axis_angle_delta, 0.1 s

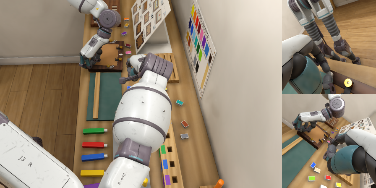R 545 -56 201, 2 14 -99, 15 98 14, 0, tips 44 96 117, 40 136 149, 7 50 80. L 426 253 29, -1 -1 -100, 87 49 -2, 0, tips 25 -45 133, 27 -72 135, 9 -56 78. Base. Camera 285 -734 988, 25 60 -76, 94 -34 4

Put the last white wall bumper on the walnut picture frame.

right position: 0.0 0.0 0.0; thumb: 0.0 0.0 0.0; index: 0.0 0.0 0.0; middle: 0.0 0.0 0.0
left position: 0.0 0.0 -0.4; thumb: 0.1 -0.5 -0.2; index: 0.1 0.5 -0.3; middle: 0.0 0.0 0.0
base: 0.0 0.0 0.0
